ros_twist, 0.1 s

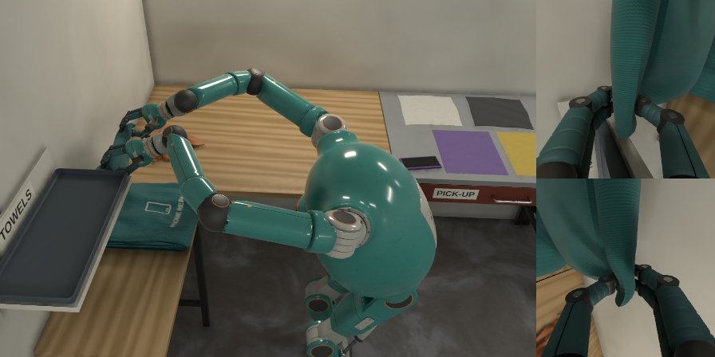R 747 -194 1116, 88 0 -47, 47 0 88, 3, tips 0 -13 146, 12 7 148, -12 8 148. L 750 0 1117, 89 -1 -46, -46 0 -89, 3, tips 0 10 146, 12 -10 148, -12 -10 148. Base. Camera 237 1217 2074, 3 -78 -63, -100 -4 0

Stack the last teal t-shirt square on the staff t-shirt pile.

right_twist: {linear: {x: -0.043, y: 0.000, z: -0.038}, angular: {x: 0.07, y: 0.05, z: 0.00}}
right_gripper: {position: 0.000}
right_thumb: {thumb_x: 0.000, thumb_y: 0.000, thumb_z: 0.000}
right_index: {index_x: 0.000, index_y: 0.000, index_z: 0.000}
right_middle: {middle_x: 0.000, middle_y: 0.000, middle_z: 0.000}
left_twist: {linear: {x: -0.036, y: -0.001, z: -0.033}, angular: {x: -0.05, y: 0.07, z: 0.00}}
left_gripper: {position: 0.000}
left_thumb: {thumb_x: 0.000, thumb_y: 0.000, thumb_z: 0.000}
left_index: {index_x: 0.000, index_y: 0.000, index_z: 0.000}
left_middle: {middle_x: 0.000, middle_y: 0.000, middle_z: 0.000}
cmd_vel: {linear: {x: 0.000, y: 0.000}, angular: {z: 0.00}}
